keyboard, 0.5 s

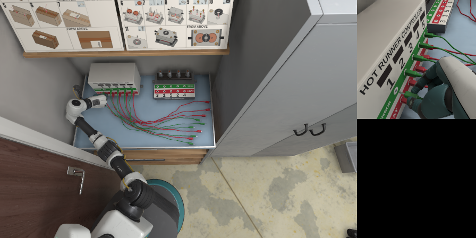R -494 1098 568, -14 74 66, 99 11 8, 0, tips 16 38 124, 16 58 125, 7 45 62, -10 43 56, -22 42 51. Base. Camera 2094, -1 94 34, 100 1 0

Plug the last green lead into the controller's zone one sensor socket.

> d1 w11
